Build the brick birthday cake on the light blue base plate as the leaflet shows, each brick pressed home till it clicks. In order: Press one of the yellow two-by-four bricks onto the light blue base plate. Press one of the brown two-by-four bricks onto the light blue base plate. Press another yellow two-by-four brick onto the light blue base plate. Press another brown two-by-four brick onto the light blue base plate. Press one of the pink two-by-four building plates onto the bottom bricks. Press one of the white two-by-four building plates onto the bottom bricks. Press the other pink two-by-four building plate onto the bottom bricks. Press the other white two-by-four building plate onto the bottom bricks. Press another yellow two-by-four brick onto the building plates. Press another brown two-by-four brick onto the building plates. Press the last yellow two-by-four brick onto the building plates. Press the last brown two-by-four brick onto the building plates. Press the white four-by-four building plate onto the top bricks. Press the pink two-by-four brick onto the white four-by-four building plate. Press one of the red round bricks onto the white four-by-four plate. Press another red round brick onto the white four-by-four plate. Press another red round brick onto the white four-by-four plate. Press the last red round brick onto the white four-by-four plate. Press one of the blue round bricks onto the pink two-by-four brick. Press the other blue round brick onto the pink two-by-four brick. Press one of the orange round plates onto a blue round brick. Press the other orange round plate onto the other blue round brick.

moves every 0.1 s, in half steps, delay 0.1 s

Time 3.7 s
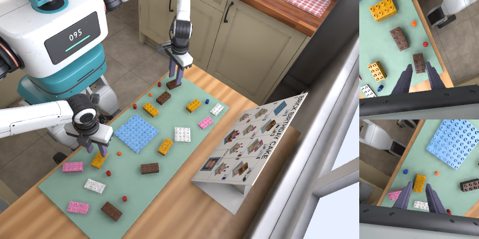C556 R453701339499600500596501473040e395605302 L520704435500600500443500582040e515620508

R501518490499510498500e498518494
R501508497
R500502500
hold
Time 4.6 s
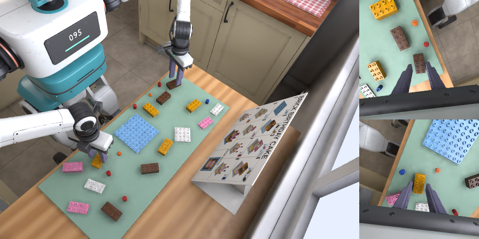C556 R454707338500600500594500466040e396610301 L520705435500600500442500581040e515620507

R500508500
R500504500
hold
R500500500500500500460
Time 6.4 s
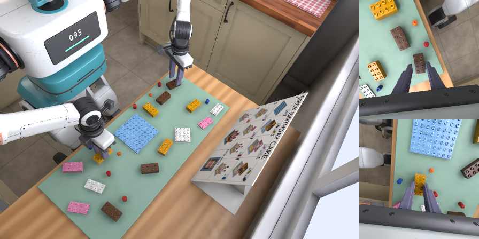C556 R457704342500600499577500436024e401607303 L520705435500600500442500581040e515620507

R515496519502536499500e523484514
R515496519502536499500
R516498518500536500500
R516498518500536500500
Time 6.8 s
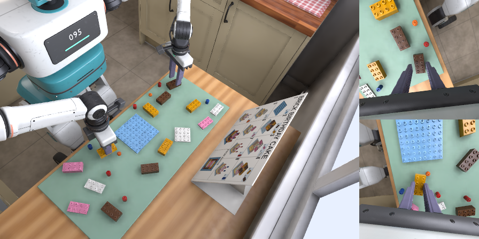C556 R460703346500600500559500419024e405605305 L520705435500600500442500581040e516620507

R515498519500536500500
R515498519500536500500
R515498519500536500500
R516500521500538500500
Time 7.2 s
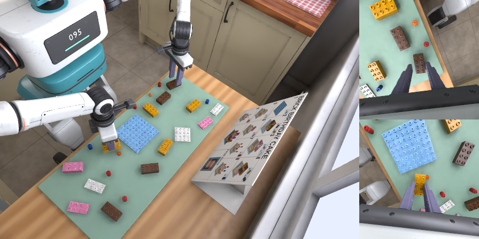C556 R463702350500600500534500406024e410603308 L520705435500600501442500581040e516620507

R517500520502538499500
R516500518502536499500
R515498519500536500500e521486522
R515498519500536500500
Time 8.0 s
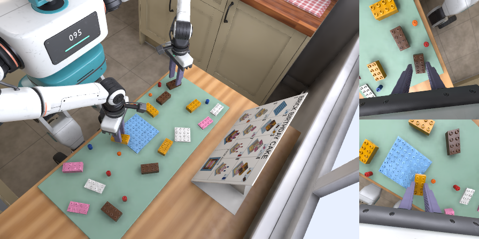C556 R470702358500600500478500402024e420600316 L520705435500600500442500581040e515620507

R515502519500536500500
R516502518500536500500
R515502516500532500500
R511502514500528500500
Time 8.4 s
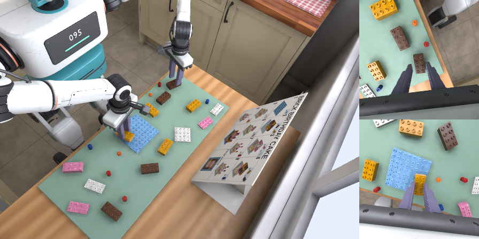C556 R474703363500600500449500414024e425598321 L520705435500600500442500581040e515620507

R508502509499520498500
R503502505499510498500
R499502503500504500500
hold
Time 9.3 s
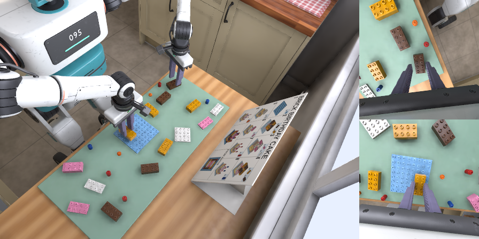C556 R476704365500600500438500421024e427598323 L520705435500600500442500581040e516620507

R499522503 L498512501500502500500
R498522501 L498512501
R500530500 L498510501
R500540500 L502508499
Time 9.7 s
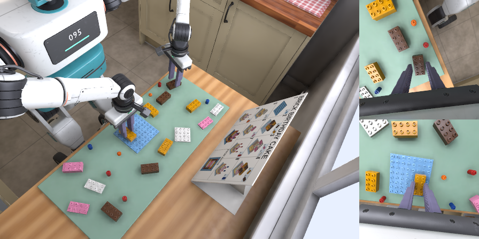C556 R475706365500600499438500421024e428599323 L519707435500600500442500582040e516621507

R500522500 L502506499
R500508500
R500504500
hold
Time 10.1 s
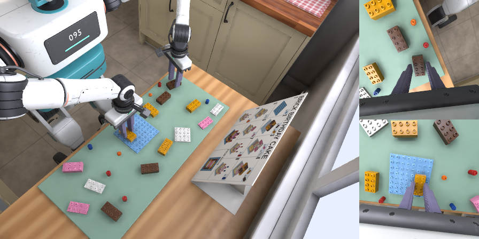C556 R475707365500600499438500421024e428599323 L519709435500600501442500582040e516621507

hold
hold
R500500500
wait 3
R500500500500500500511 L500500500500500500460
hold
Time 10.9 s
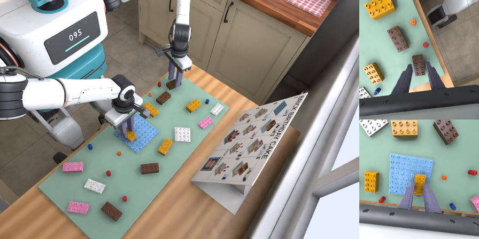C556 R475707365500600500439500421024e428599323 L519708435500600500442500582040e516621507

hold
hold
hold
hold
hold
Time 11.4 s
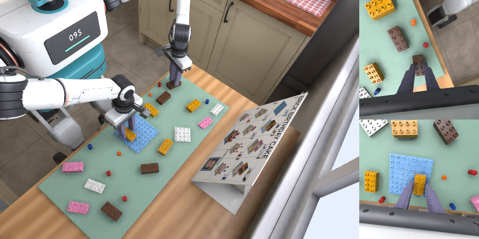C556 R475707365500600500439500421035e428599323 L519708435500600500442500582024e516621507

R502490499 L499484498500498500500
R506478494 L496460493500496500500
R518474476500502500500 L479444471500494500500
R531480456500502500504 L462440444500490500500
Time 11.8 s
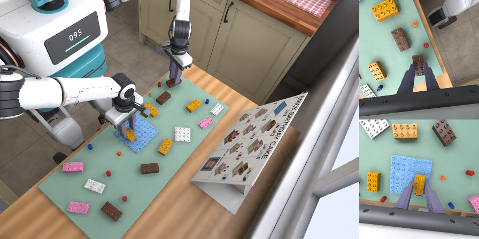C556 R476704364500600500438500421035e427599323 L518702433500600500441500580024e515620507

R539490446501502502500 L450454425500488500500e517452423
R541496445501504502500 L442472416500488500500
R544500446 L438488411498488501500
R543502444499502498500 L437498410498488501500
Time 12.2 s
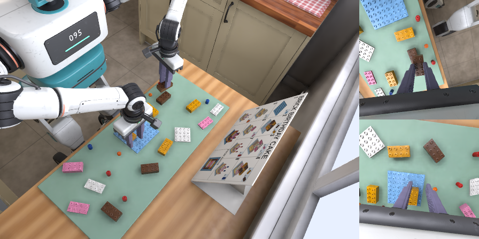C556 R485702353499600500436500423039e426602320 L507694417501600501434500575024e519611491

R543504444499502498500 L439504408498488501500e501478390
R543506444499502498500 L439508408498488501500e494482390
R540506451499502498500 L440510410498488501500e488492392
R534506457500502500500 L441514412498488501500e481498396
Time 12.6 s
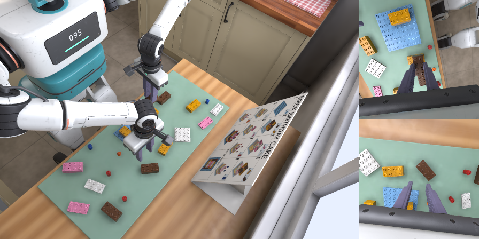C556 R496703339500600500435500424039e429608318 L492695394500600501426499568024e519605460

R524506470500502500500 L444516420498490501500
R514504484499502498500 L452516429497490499500
R507502493 L465514449
L482508471498496501500
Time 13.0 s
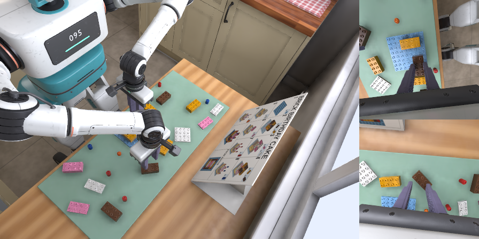C556 R499704335500600500434500425039e431611318 L481698379501600501422500562024e513607442

L492504488
L498502497
hold
hold
hold
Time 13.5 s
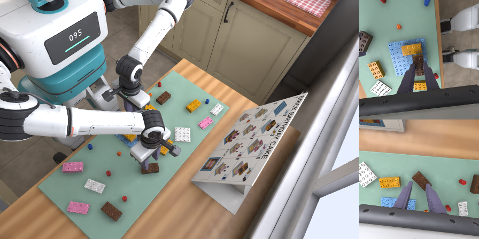C556 R499704335500600500434500425039e430611318 L480699377500600500421500561024e513607440

hold
L503500501
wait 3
L500516500
L500532500
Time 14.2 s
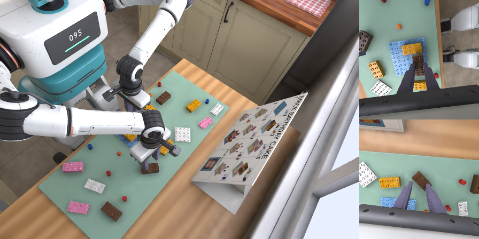C556 R499704335500600500434500425039e430611318 L480699377500600500421500561024e513608440

L499530498
L497522499
L499518498
L500522500
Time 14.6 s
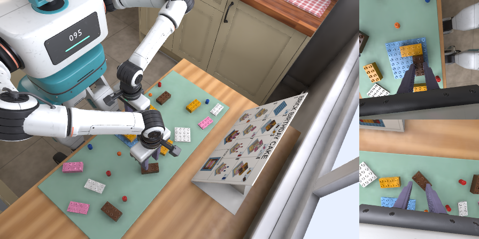C556 R499704335500600500434500425039e430611318 L480705377500600501421500562024e514611438

L500532500
L500542500
L500526500
L500512500
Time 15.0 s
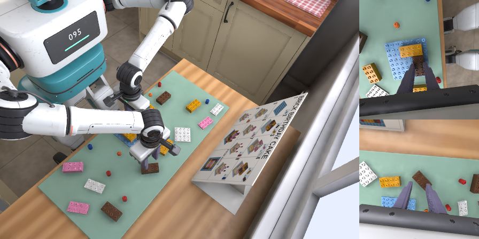C556 R499703335500600500434500425039e431611318 L480706377500600500421500561025e514611438

L500508500
L500508500500500500500
hold
hold
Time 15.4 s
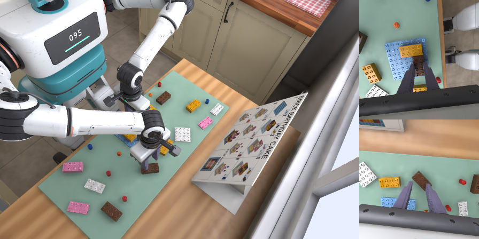C556 R499704335500600500434500425039e430611318 L480706377500600500421500561024e514611439

L500506500
hold
L501504497
L500504496
L500504500
L499504506e499494503
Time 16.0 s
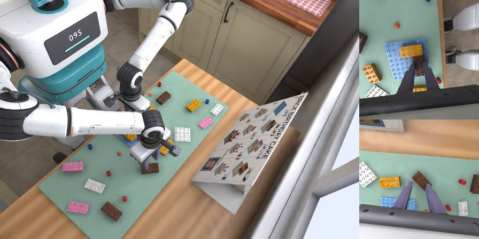C556 R499704335500600500434500425039e430611318 L480706377500600501421500561024e514611438

L500508504
L499516503
L500530500
L500540500
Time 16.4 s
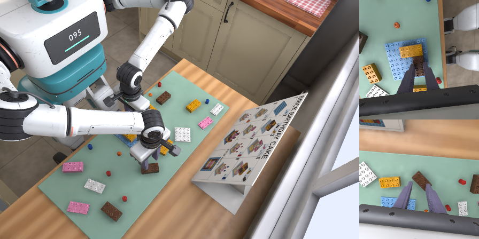C556 R499704335500600500434500425039e430611318 L480707377501600500421501561024e513611438

L499522503
L499508503
L499504503
hold
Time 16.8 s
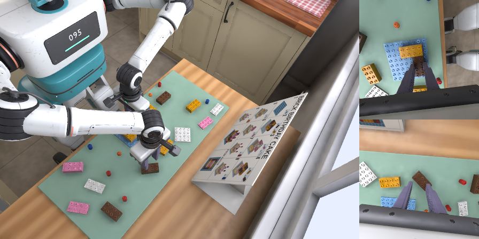C556 R499704335500600500434500425039e430611318 L480707377500600500421500561024e513611438

hold
hold
L500500500500500500500
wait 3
L500500500500500500511
hold
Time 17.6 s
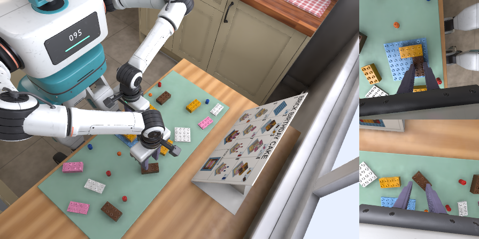C556 R499704335500600500434500425039e430611318 L480707377500600500421500561024e513611438

hold
hold
hold
L504488509500502500500
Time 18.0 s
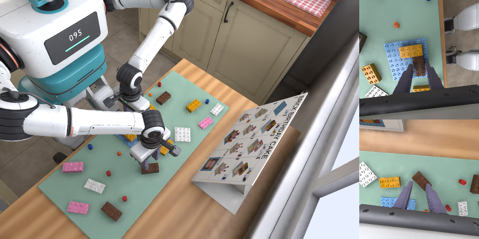C556 R499704335500600500434500425039e430611318 L480707377500600500421500561035e513611438

R498500501 L511474524501506502504
R485498510 L523474551500514500500
R466494522 L536484579500520500500
R457494551 L543492593500522500500
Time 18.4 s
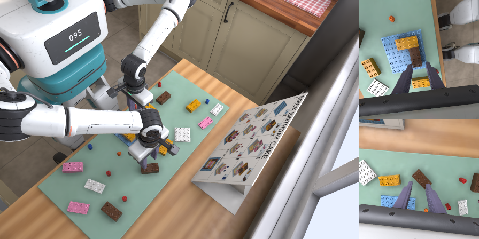C556 R496703337500600500434500425039e428609317 L485702388500600500427500569039e518608451

R459496584 L545494597500522500500
R470498602 L545498597503522501500e514502607
R486500608 L544502595503522501500e505506608
R501502609 L546502594502522499500e499514613
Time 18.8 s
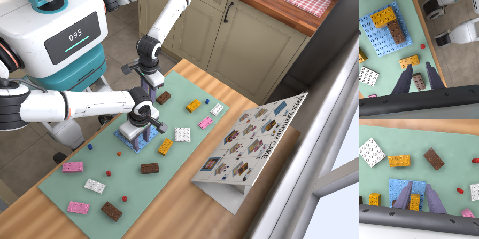C556 R489703355500600500434500425039e429604320 L493702407500600500438500579039e521609469

R509502611 L547504596502522499500e491522620
R515502609 L545504597502522499500e480528617
R520502609 L544506595502522499500e471534614
R520504599 L542506587502520499500e465536601
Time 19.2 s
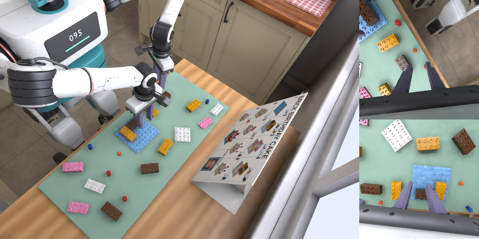C556 R492703382500600500434500425039e441603337 L505703430500600499455501589039e517616502

R519504585 L537506576503518501500e465542586
R514502560 L526506555503512501500e473538558
R510502534 L516504532502506499500e483528532
R505502516 L507502515
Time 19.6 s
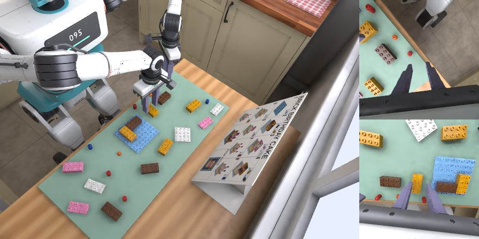C556 R495704396500600500434500425039e447605347 L510704443500600499464500593039e510624517

hold
hold
hold
hold
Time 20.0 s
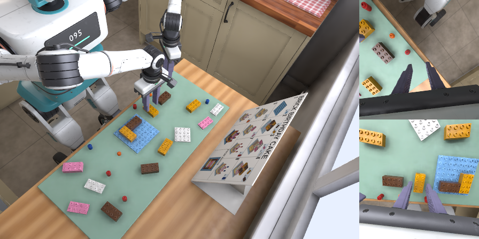C556 R496704396500600500434500425039e447605348 L511704443500600500464500593039e510625518

hold
hold
L501500497
hold
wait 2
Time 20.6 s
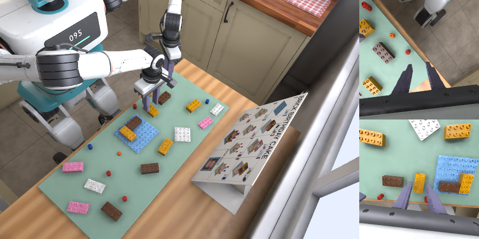C556 R496704396500600500434500425039e447605348 L511704443500600500464500593039e510624517

R500510500
R500518500
R500520500
R500516500
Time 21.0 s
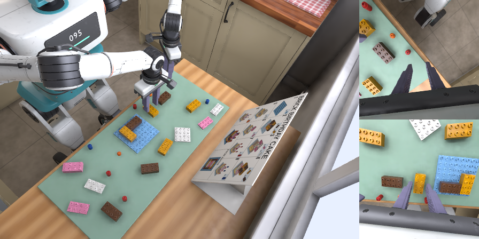C556 R496706396500600500434500425039e448607348 L511704443500600500464500593039e510625517

R500510500
R500504500
R500502500
R500500500500500500460
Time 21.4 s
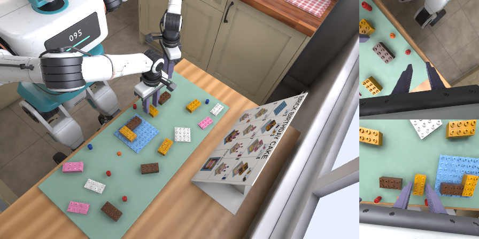C556 R496708396500600500434500425039e448607348 L511704443500600500464500593039e510625517

R500500500
hold
hold
hold
hold
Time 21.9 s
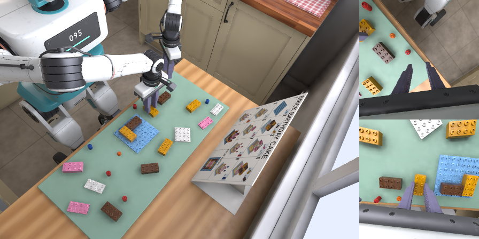C556 R496708396500600500434500425025e448607348 L511704443500600500464500593039e510625517

R500498500
R498486494
R498472482500498500500
R494460461500496500500
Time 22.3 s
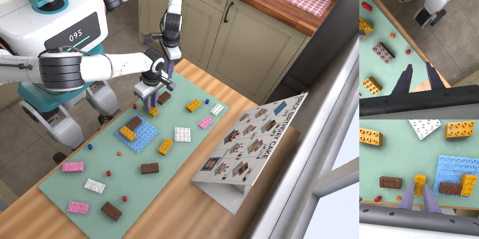C556 R495705395500600500435500424024e447606346 L511704443500600500464500593039e510625517

R491456442500496500500
R489458431500496500500
R490468428499496503500
R491488434499496503500
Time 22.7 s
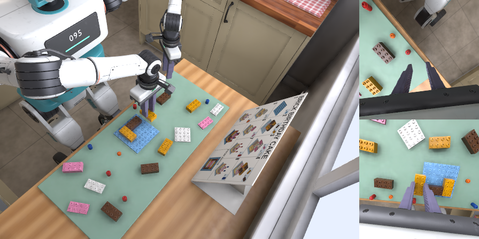C556 R493696380500600500437500422024e439601336 L511704443500600500464500593039e510625517

R492506446
R494516468500498500500
R499516487
hold
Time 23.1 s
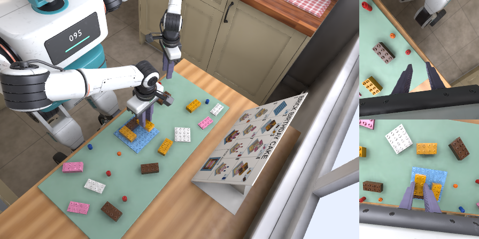C556 R492699373500600501439500421024e437603330 L511704443500600500464500593039e510625517

hold
hold
R501518502
R501534502
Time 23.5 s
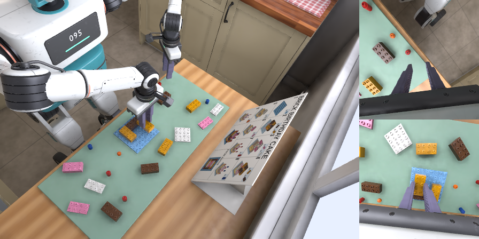C556 R492699373500600500439500421024e437603331 L511704443500600500464500593039e510625517

R498532501
R498520501e506500506
R497518502e506500506
R498520501
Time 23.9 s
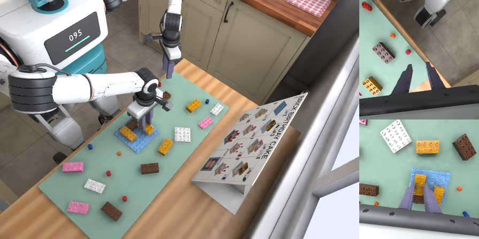C556 R492706373500600500438500421025e439605331 L511704443500600500464500593039e510624517

R500530500
R500540500500500500500
R500520500
R498506501
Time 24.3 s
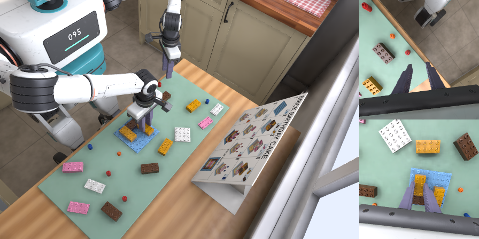C556 R492707373500600500439500421025e439606332 L510704443500600500464500593039e510624517

R498502501
hold
hold
hold
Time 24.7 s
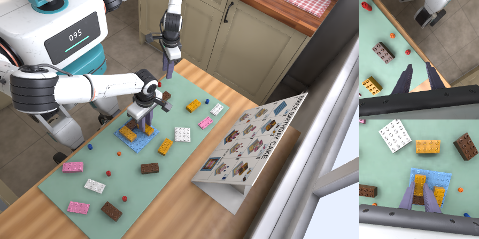C556 R492707373500600500439500421024e439605332 L511704443500600500464500593039e510624517

R500500500500500500500
hold
hold
hold
R500500500500500500511
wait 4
